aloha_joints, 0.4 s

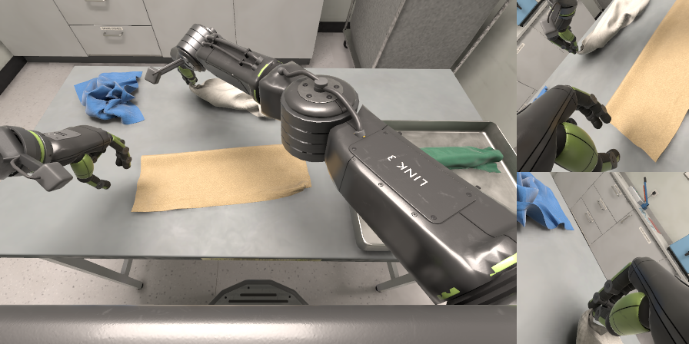R joints 82 -23 -95 21 65 -36 21, 669 187 879, 26 0 -97, 80 56 21, 0, tips 15 43 123, 25 47 125, 6 44 124, -10 43 56, -22 41 51. L joints 95 93 -100 141 66 -55 34, 346 283 915, 0 0 -100, -93 36 0, 35, tips 15 -22 124, 24 -72 126, 7 -72 125, -10 -40 66, -21 -39 60. Torso joints 374. Base. Head 0 58. Camera 91 4 1328, 53 0 -85, 0 -100 0
[1.653, 1.626, -1.743, 2.464, 1.152, -0.955, 0.597, 0.37, 0.015, -0.022, 0.124, 0.024, -0.072, 0.126, 0.007, -0.072, 0.125, -0.010, -0.040, 0.066, -0.021, -0.039, 0.060, 1.424, -0.406, -1.658, 0.360, 1.128, -0.626, 0.362, 0.00, 0.015, 0.043, 0.123, 0.025, 0.047, 0.125, 0.006, 0.044, 0.124, -0.010, 0.043, 0.056, -0.022, 0.041, 0.051, 0.374, 0.000, 0.000, 0.000, 0.000, 1.013]

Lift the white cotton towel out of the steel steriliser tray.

[1.653, 1.625, -1.742, 2.464, 1.153, -0.956, 0.598, 0.37, 0.015, -0.021, 0.124, 0.024, -0.072, 0.126, 0.007, -0.073, 0.125, -0.010, -0.040, 0.066, -0.021, -0.039, 0.059, 1.387, -0.336, -1.605, 0.493, 0.982, -0.596, 0.501, 0.00, 0.018, 0.068, 0.111, 0.018, 0.034, 0.118, 0.004, 0.033, 0.117, -0.011, 0.042, 0.056, -0.021, 0.041, 0.051, 0.373, 0.000, 0.000, 0.000, 0.000, 1.012]
